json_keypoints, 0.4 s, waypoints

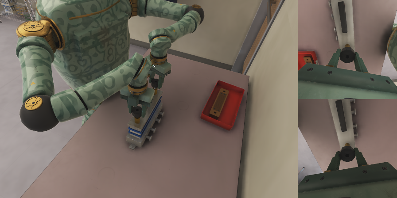R 403 -130 191, 0 0 -100, 96 29 0, 42. L 359 53 192, 0 1 -100, -99 10 0, 41. Base. Camera 705 -496 752, -40 57 -72, 79 61 5
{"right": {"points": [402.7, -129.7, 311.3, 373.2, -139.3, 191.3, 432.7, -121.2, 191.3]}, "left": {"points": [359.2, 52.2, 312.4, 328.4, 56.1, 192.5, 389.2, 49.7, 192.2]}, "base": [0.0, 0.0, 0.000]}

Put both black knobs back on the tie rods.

{"right": {"points": [403.0, -129.9, 309.4, 378.2, -138.1, 189.4, 428.2, -122.7, 189.4]}, "left": {"points": [359.0, 52.5, 310.5, 333.6, 55.5, 190.5, 384.5, 50.4, 190.5]}, "base": [0.2, 0.0, 0.000]}
